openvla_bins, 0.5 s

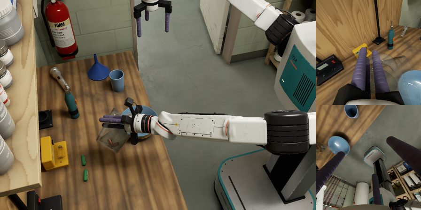R -27 -318 1273, 0 65 76, -28 -73 63, 116. L -194 58 1137, -94 -5 34, 27 -72 64, 18. Camera 1117, 0 -65 -76

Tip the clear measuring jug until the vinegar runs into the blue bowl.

128 128 128 128 128 128 255 140 110 132 98 112 142 0
